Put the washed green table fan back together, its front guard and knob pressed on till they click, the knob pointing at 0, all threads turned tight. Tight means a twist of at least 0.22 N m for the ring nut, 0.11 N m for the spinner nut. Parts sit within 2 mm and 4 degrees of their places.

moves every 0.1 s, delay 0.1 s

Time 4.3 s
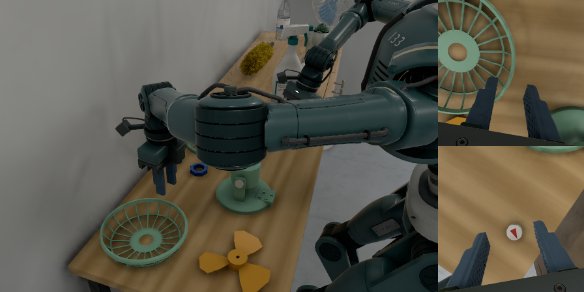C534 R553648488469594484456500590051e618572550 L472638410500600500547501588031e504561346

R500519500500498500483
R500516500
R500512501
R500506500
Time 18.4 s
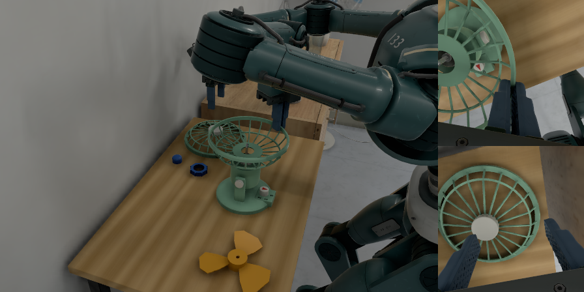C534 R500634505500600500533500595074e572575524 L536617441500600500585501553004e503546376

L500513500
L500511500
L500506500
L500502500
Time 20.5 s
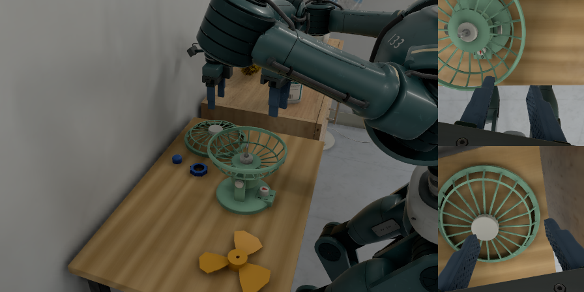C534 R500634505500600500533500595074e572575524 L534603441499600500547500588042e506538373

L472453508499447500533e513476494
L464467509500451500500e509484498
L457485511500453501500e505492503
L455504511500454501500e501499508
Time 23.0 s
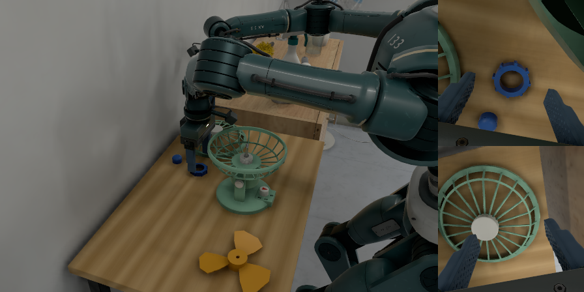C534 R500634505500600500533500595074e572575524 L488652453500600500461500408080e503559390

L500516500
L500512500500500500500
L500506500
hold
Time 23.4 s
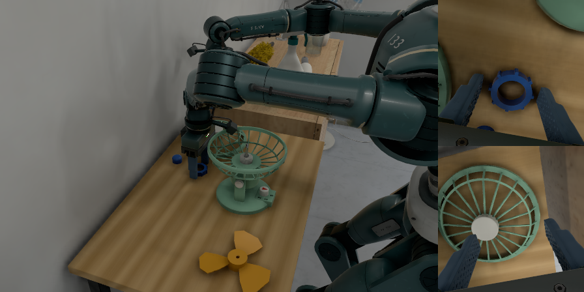C534 R500634505500600500533500595074e572575524 L488658453499600500461499408063e502564391

hold
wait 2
L500500500500500500460
L500500500500500500460
L500500500500500500460
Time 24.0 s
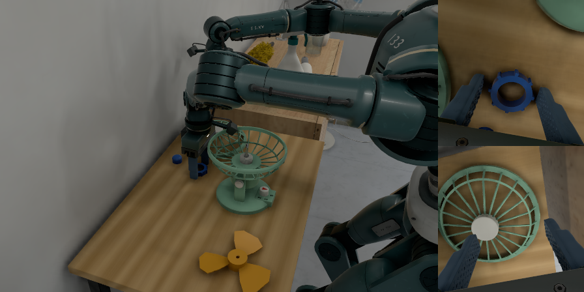C534 R500634505500600500533500595074e572575524 L488658453499600500461499408061e502565391

L500500500500500500460
L500500500500500500490
L500500500500500500490
L500497500500500500490
L500484500
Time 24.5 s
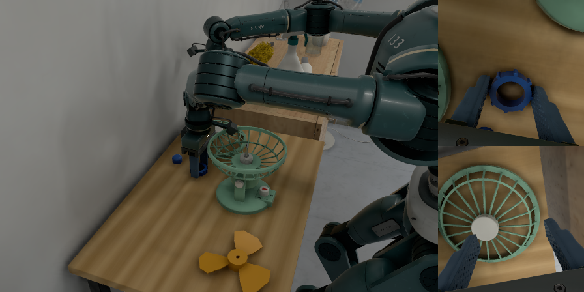C534 R500634505500600500533500595074e572575524 L488658453499600500461499408049e502565391

L500468500
L500453500
L501443499
L504438497
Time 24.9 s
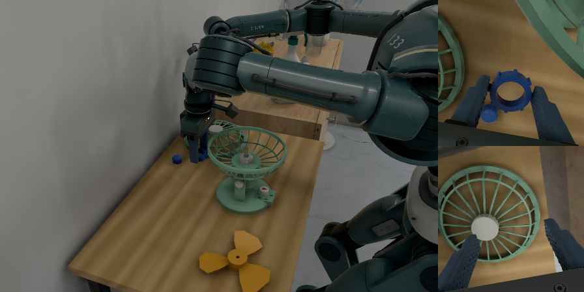C534 R500634505500600500533500595074e572575524 L488646453499600500461499408049e502557388

L507440494500498499500
L511442491500488499500e509464482
L517446487500475499500
L524455481499462500500
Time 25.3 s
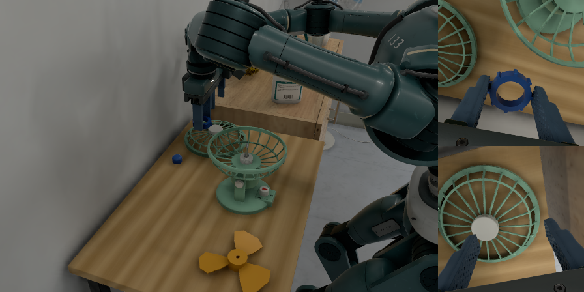C534 R500634505500600500533500595074e572575524 L492617450499600500473500404049e505543380

L529467476499453500500
L534484471499449499500
L537500469500448499500
L536515470500448500500e513482481
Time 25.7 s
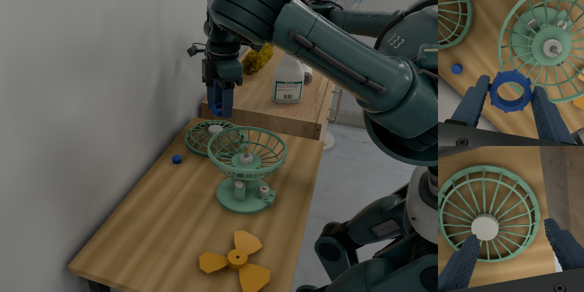C534 R500634505500600500533500595074e572575524 L505606439499600500540500408049e511529369

L531524474500451500500e511486491
L521526483500461499500
L511521492500474499500
L504512497500486499500
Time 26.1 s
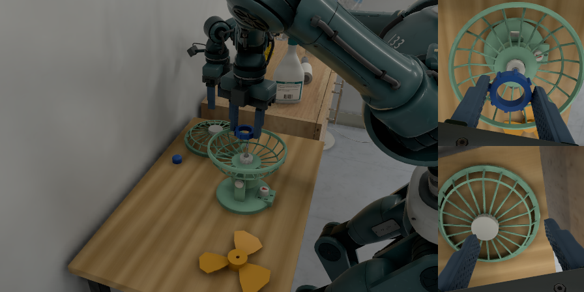C534 R500634505500600500533500595074e572575524 L517615430499600500587501450049e515523364

hold
hold
L500502500
L501510500
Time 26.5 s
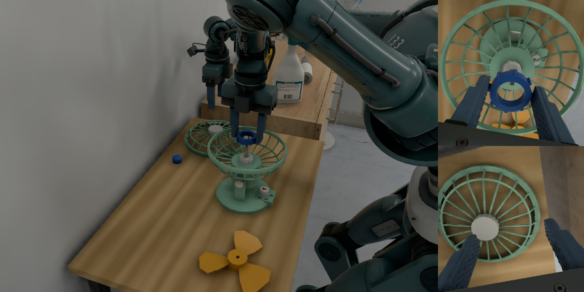C534 R500634505500600500533500595074e572575524 L517617429500600500590500457049e515523365

L502519500
L501522500
L500522500
L500517500
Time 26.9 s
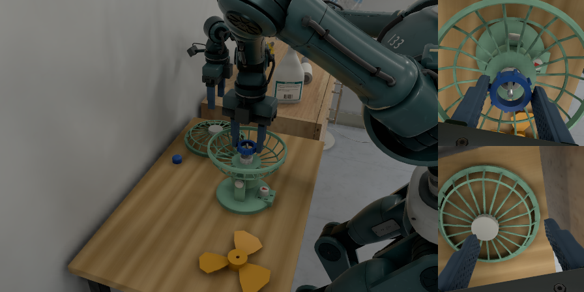C534 R500634505500600500533500595074e572575524 L518625429500600500590500457049e513526368

L500512500
L500509500
L500508500
L500505500499500501500
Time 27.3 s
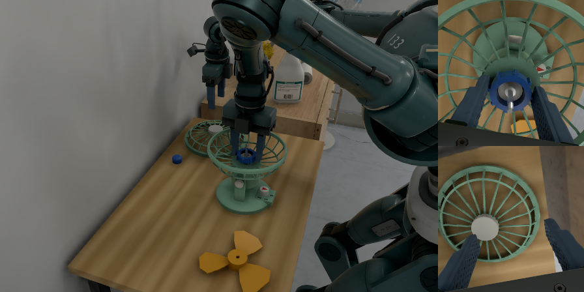C534 R500634505500600500533500595074e572575524 L518630429500600500590500457049e511528371

hold
hold
L501504499500525500500e490519489
L501504499500550500500e481540477
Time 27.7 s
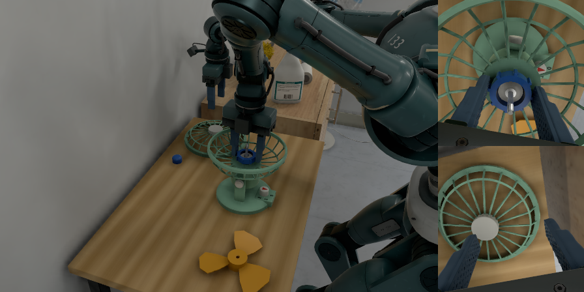C534 R500634505500600500533500595074e572575524 L518630429499600500589501454049e511528371

L501504499500559499500e484536481
L500504499500559499500e492520490
L500503499500561499500e496512494
L500503499500561499500
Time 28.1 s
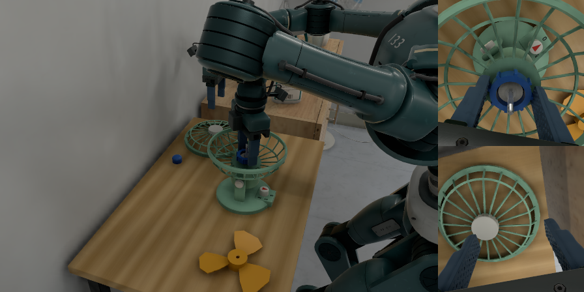C534 R500634505500600500533500595074e572575524 L518630429499600500523500403049e506540364

L500503500500561499500e498507498
L500503500500561499500
L500503500500562499500
L500503501500561499500e498506499
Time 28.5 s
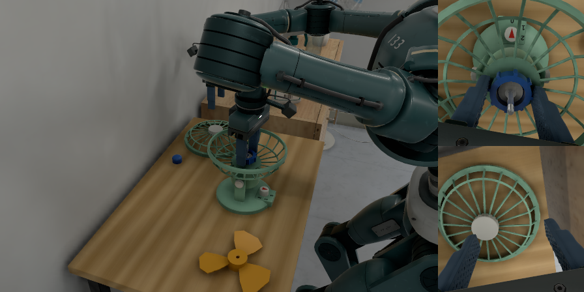C534 R500634504500600500533500595074e572575524 L518630429499600500447499415049e505543362

L500503501500560499500
L500503501500561499500
L500503501500561499500e498505500
L501502502500561499500
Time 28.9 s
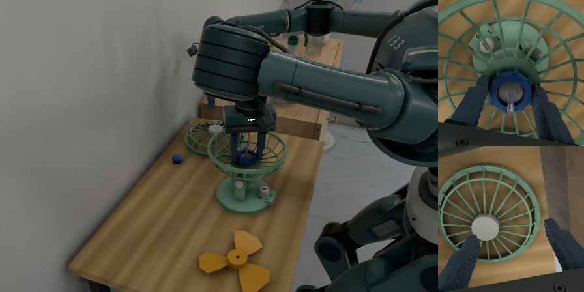C534 R500634504500600500533500595074e572575524 L517630428499600500400499499049e504546361

L501502502500561499500
L501502502500562499500e499504501
L501502502500562499500
L502502502500561499500
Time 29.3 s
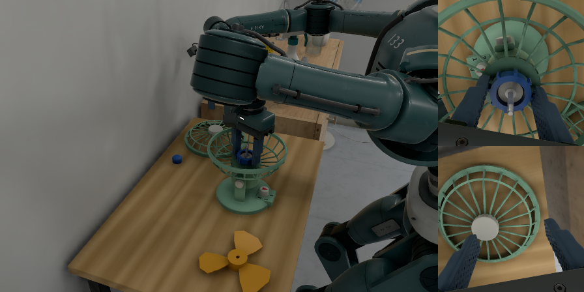C534 R500634504500600500533500595074e572575524 L517630429499600500436499577049e504547361

L502502501500561499500e499505501
L502502501500562499500
L503502501499560499500
L503502501499561499500e498503501
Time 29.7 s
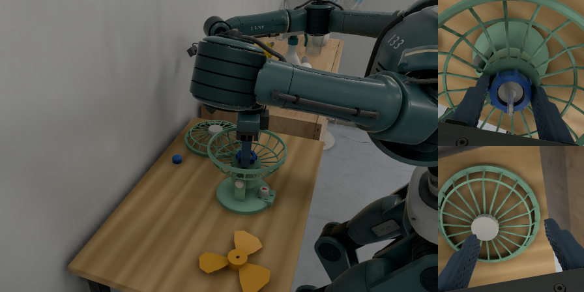C534 R500634505500600500533500595074e572575524 L517630429499600500520500598049e503549360

L503502500499562499500
L502501500499560499500
L502501500499561499500e499503500
L502501500499557500500
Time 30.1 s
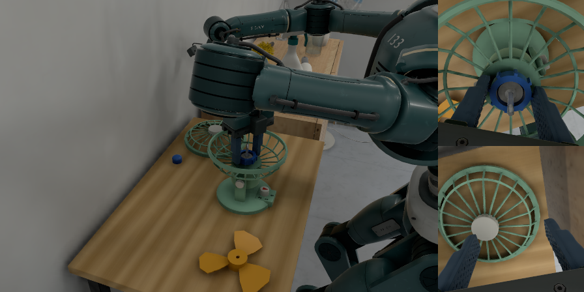C534 R500634505500600500533500595074e572575524 L517630429499600500589501546049e503551360

L502501500499536500500
L501501500499510500520
L501501499500480500500e501497502
L500500499500456500500
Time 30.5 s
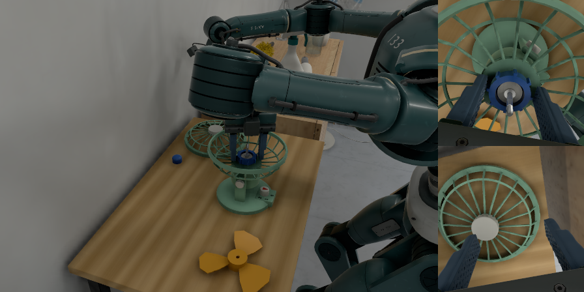C534 R500634505500600500533500595074e572575524 L518631429499600500599501511058e503551360

L500499499500445500500
L500500500499443500500e500496501
L500500500499443500500
L499500500500442500500
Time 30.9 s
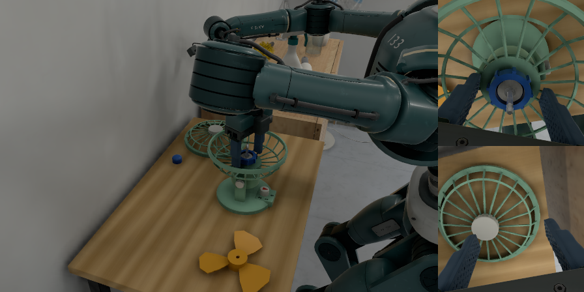C534 R500634505500600500533500595074e572575524 L518631429499600499562501579069e503550360

L500500500500443500500e501496501
L500500500500443500500
L500500501500443501500
L500500500500443501500e501496502
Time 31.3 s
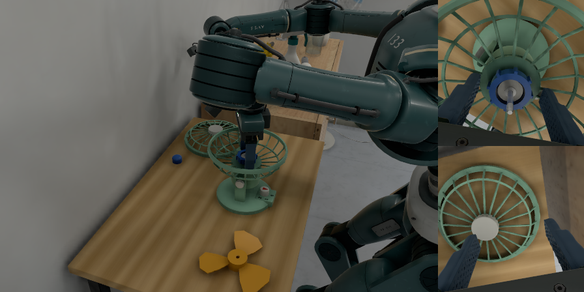C534 R500634505500600500533500595074e572575524 L518630429499600500481500598069e503549361

L500500500500443500500
L500500500500443500500
L500500500500443500500e501496501
L500500500500444500500
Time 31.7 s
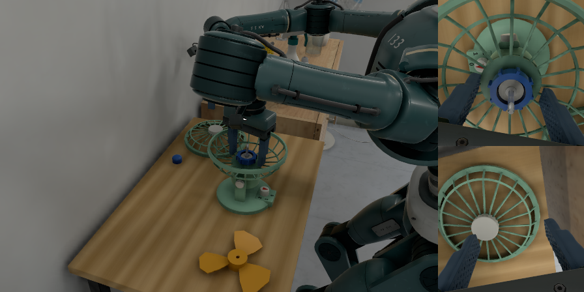C534 R500634505500600500533500595074e572575524 L518631429499600500414499552069e504548361

L500500500500443500500e502494503
L500500500500443500500
L500500500500443500500
L500500500499442500500
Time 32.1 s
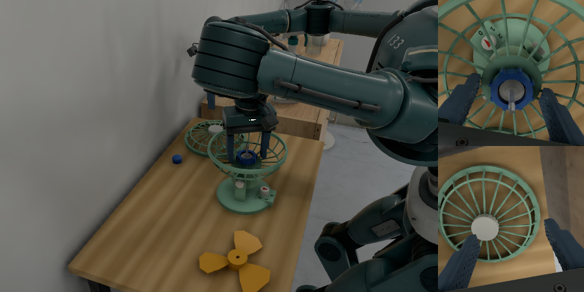C534 R500634505500600500533500595074e572575524 L518630429499600500405499470069e504545362

L500500500499444500500e502492505
L500500500500443501500
L500500500500444501500
L500500500500442500500
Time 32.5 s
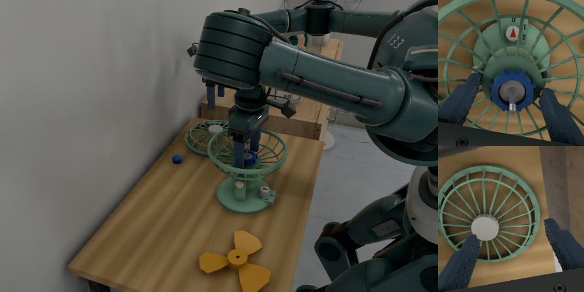C534 R500634505500600500533500595074e572575524 L518630429499600500449499414069e505543363

L500500500500442500500
L500500500500444500500e502493503
L500500500500444500500
L500500500500447500476
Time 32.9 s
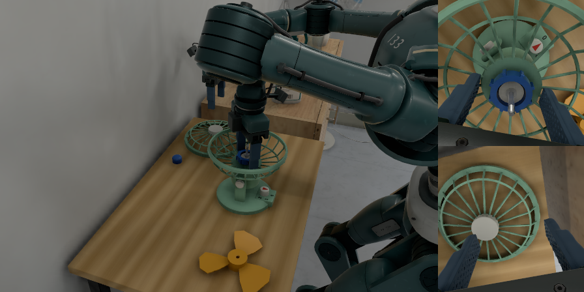C534 R500634505500600500533500595074e572575524 L518631429499600500531500405069e505541364

L500500500499466500500
L500500500500487500500
L500500500500498500500
hold
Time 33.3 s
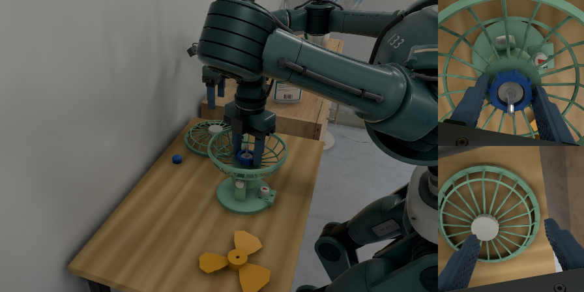C534 R500634505500600500533500595074e572575524 L518631429499600500574500433050e506539365

hold
L499500500500500500494
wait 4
L500500500500524500500e500500500
L500500500500548500500
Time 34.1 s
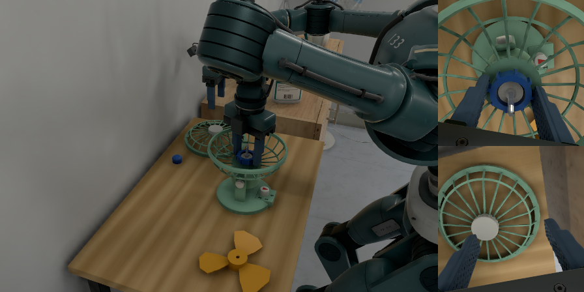C534 R500634505500600500533500595074e572575524 L518631429499600500571500430049e506540365

L499500500500557500500
L499500500500557500500e498505497
L499500501500558500500
L499500501500558500500
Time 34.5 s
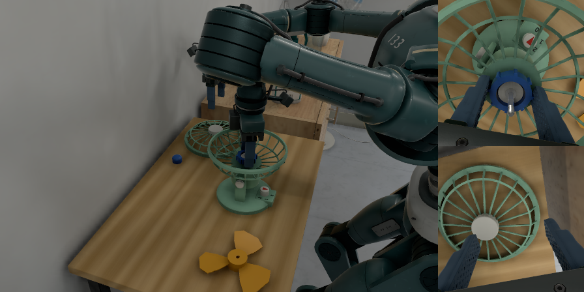C534 R500634504500600500533500595074e572575524 L518631429499600499496499400049e505542364

L500500501500557499500e499504499
L500500501500558499500
L500500501500558500500
L500500501501558500500
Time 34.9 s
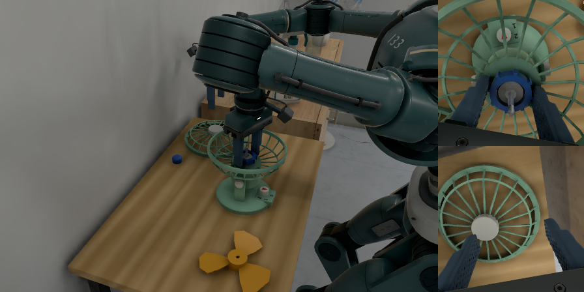C534 R500634504500600500533500595074e572575524 L518631429499600499429499430049e505544363

L501500502501558499500e499504499
L501500502500557499500
L501500502500558499500
L501500501501558499500e500504499
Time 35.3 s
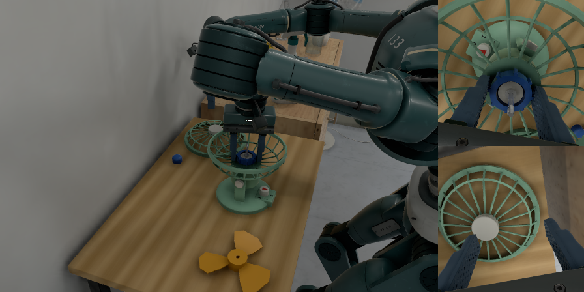C534 R500634504500600500533500595074e572575524 L517631429499600499402499518049e504546362

L501500501501558499500
L501500501500557499500
L501500501500559499500
L501500501500559499500e499503500
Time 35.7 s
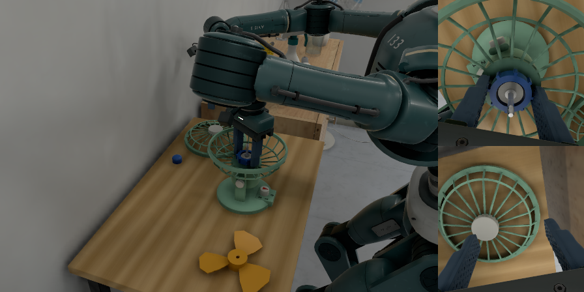C534 R500634505500600500533500595074e572575524 L517631429498600500449499586049e504548361

L502500500499558499500
L502500500499557499500
L501500500499557499500e500501501
L501500500499558499500
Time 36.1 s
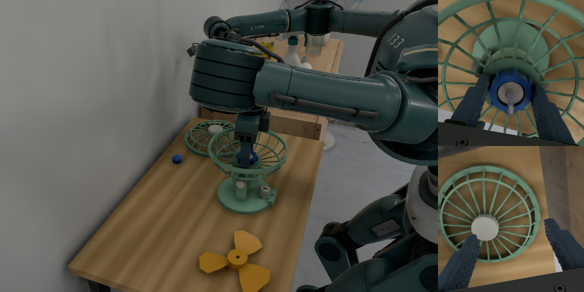C534 R500634505500600500533500595074e572575524 L518631429499600500532500595049e503550360

L501500500499557500500
L500500500500558500500
L500500499500558500500e500501500
L500500499500555500500
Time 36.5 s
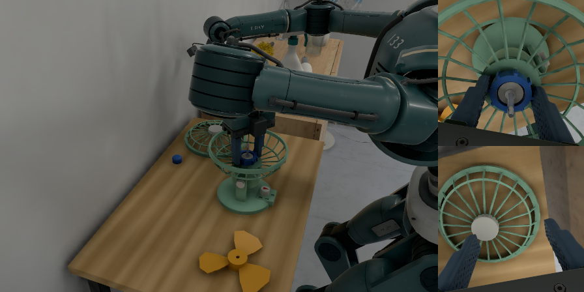C534 R500634505500600500533500595074e572575524 L518631429499600500592501538049e503551360

L500499499500534500500
L500499499499508500520
L500499499499479500500
L500500500500455500500
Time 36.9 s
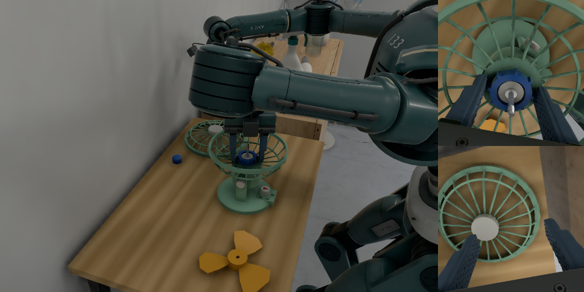C534 R500634505500600500533500595074e572575524 L518631429499600499600501504060e503551360

L499500500500445500500e501496501
L499500500500443500500
L500500500500443501500
L501500500500444500500e501497502
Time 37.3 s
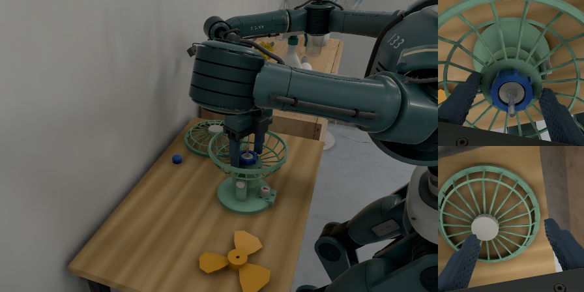C534 R500634505500600500533500595074e572575524 L517631429499600500574501568069e503550360

L500500500500443500500
L500500501500442500500
L500500500500443500500e501496502
L500500500500443500500
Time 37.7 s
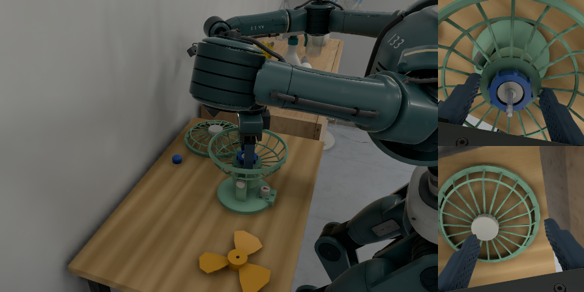C534 R500634505500600500533500595074e572575524 L518631429499600500488500599069e503549361

L500500500500444501500
L500500500500443500500e501496502
L500500500500443500500
L500500500500442500500
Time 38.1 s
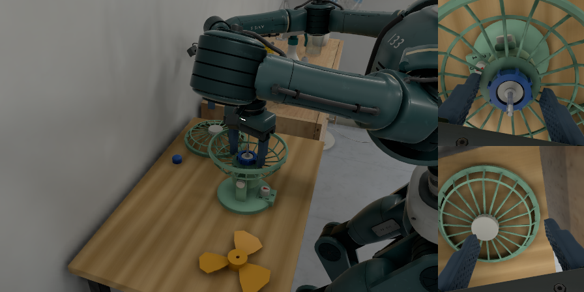C534 R500634505500600500533500595074e572575524 L518631429499600500425500566069e504547361

L500500500499443500500e501496502
L500500500499443500500
L500500500500443501500
L500500500500444501500e501495502
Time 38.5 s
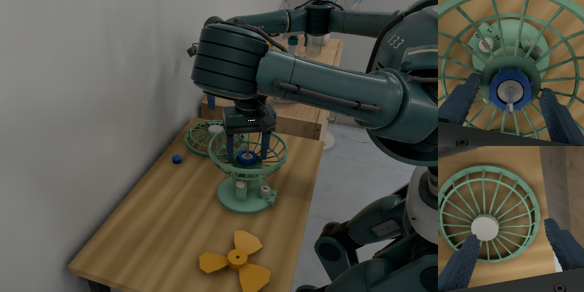C534 R500634505500600500533500595074e572575524 L518631429500600499401499486069e504546362

L500500500500443500500
L500500500500444500500e502494503
L500500500500443500500
L500500500500443500500
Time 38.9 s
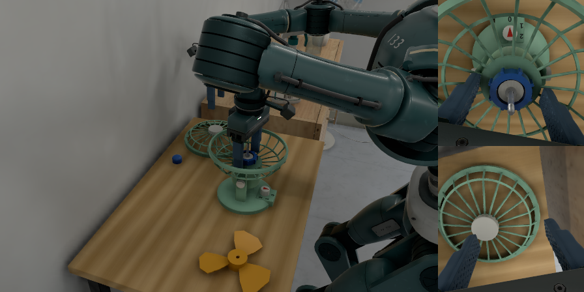C534 R500634505500600500533500595074e572575524 L518631429499600500453499412069e504544363

L500500500500443500500
L500500500499443500500e502492504
L500500500499443500500
L500499500500446501476
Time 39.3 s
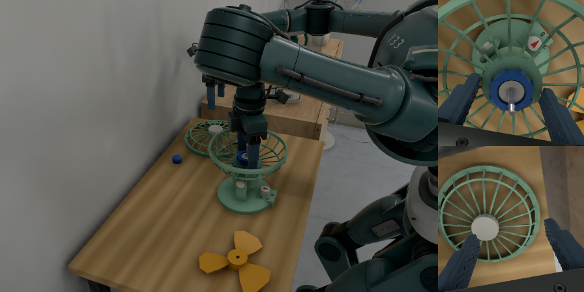C534 R500634505500600500533500595074e572575524 L518631429500600500536500407069e505542364

L500500500500467501500
L500500500500488500500
hold
hold
